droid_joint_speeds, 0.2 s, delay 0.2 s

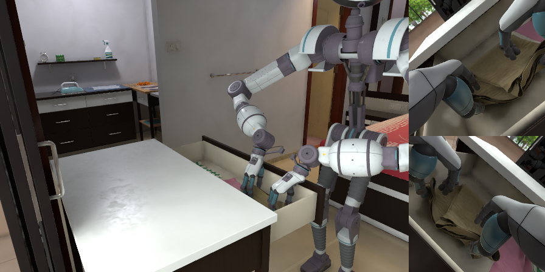R joints 58 47 -91 110 13 -54 73, 544 -112 731, -1 0 -100, 97 26 -1, 53, tips 22 21 153, 30 94 155, 6 95 155. L joints 47 40 -77 108 9 -63 69, 550 63 726, -1 0 -100, -99 17 0, 36, tips 21 -30 153, 30 -86 154, 6 -86 154. Torso joints 547. Base. Camera 1387 784 1394, -51 -80 -30, -84 55 -3

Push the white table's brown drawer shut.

[0.02, -0.01, -0.01, 0.01, 0.05, -0.04, -0.03, 0.50, 0.001, -0.007, 0.000, 0.000, 0.007, 0.000, 0.000, 0.008, 0.000, 0.02, 0.00, 0.00, 0.00, 0.04, -0.03, -0.03, 0.64, 0.000, 0.007, 0.000, -0.005, -0.005, 0.000, 0.000, -0.005, 0.000, 0.000, 0.000, 0.000, 0.00]
